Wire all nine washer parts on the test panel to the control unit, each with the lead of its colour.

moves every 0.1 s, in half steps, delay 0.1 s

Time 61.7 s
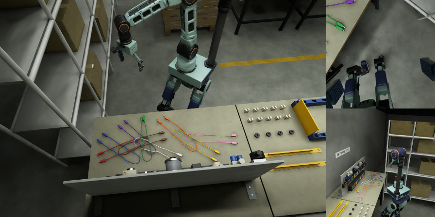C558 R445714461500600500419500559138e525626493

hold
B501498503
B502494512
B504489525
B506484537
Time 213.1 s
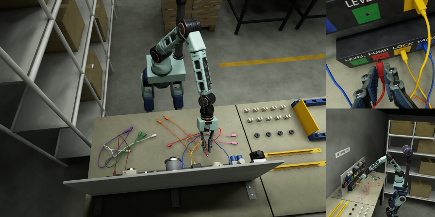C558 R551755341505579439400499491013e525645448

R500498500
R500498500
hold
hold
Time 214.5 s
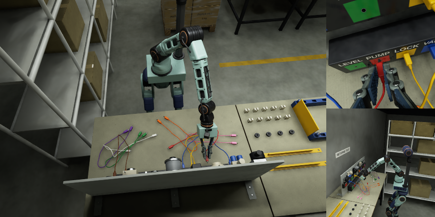C558 R551764335505579439400500491013e528650443

R499552496
R501536494
R502516492
R501506487
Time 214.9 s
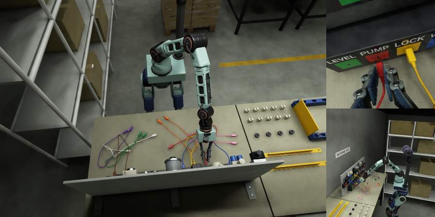C558 R551773334505579439400500491013e533657439

R501506483
R501504480
R501500476
R502500467
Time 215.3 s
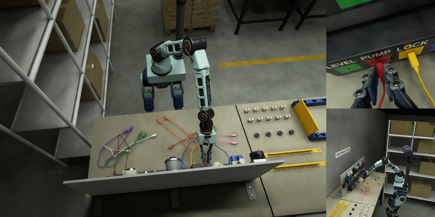C558 R551774331505579439400500491013e532659436

R502502463
R503500465
hold
hold
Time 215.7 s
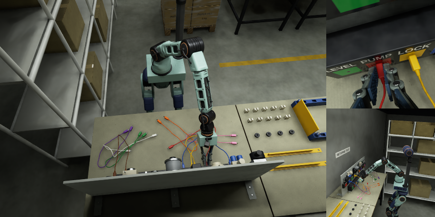C558 R552774329505581442400499491013e529660433

hold
R499498488
R499498503
R499498506
R498498504
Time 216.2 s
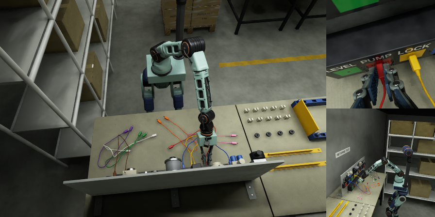C558 R552774329505580440400500491013e531659435

hold
hold
R498498504500500500521
hold
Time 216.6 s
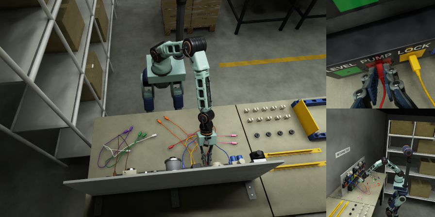C558 R552774329506579439400500491013e532659435

hold
hold
R500500500
hold
R499488510
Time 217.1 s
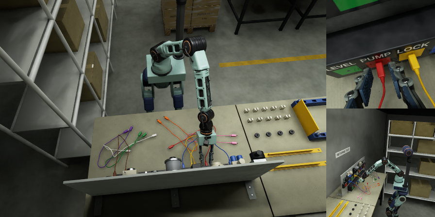C558 R551774330506579439400500491034e532659435

R499468527
R496442548
R496422565
R493416569507506500500
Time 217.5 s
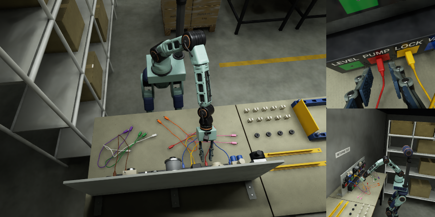C558 R551767336506579439400500491034e530653442

R491424566520514501500
R484438559533524502500
R478450553540530499500
R468470545544534497500
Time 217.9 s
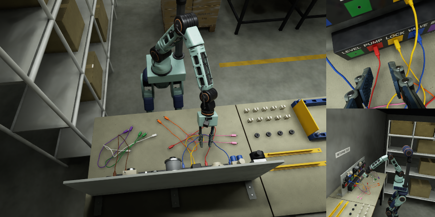C558 R548750350500586449400500501034e521641453

R455488537542536494500
R444508528535540491500
R430524518528548491500
R423536510512554497500
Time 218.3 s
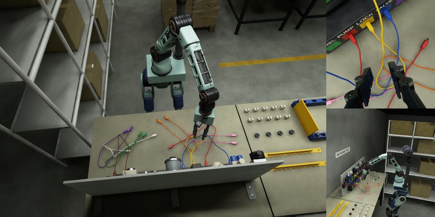C558 R539747359494597477404501528034e515641449

R419542508494558506500
R422542509478556517500
R430544506468550528500
R438548505467542537500
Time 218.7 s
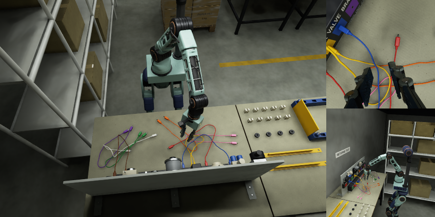C558 R521756361482596479425500566034e517642448

R447552504469536540500
R462554501473528535500
R480556499482518527500
R492544498491510516500
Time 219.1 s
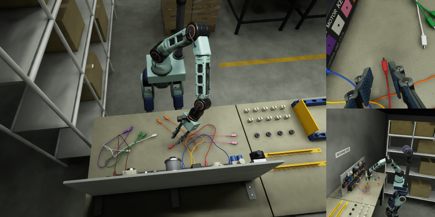C558 R510767362451581469446500584034e539653450

R497520499
hold
hold
hold
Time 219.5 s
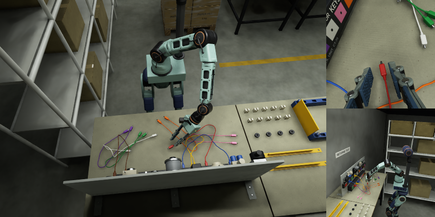C558 R508773362444576468450500587034e547660450

hold
R491518494
R481536489
R481544489
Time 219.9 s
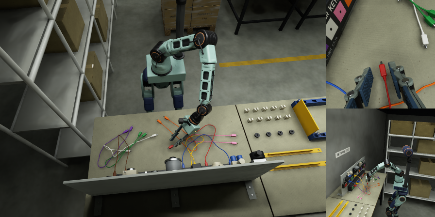C558 R507775361444576468450500586034e547661449

R486542493
R493538497
R499532498
R499518498
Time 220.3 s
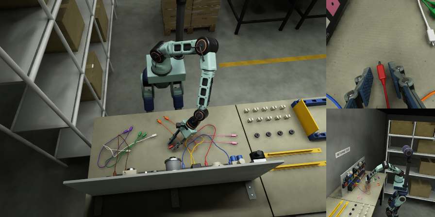C558 R505784360444576468450500586034e549667444

hold
hold
R500500500500502500466
hold
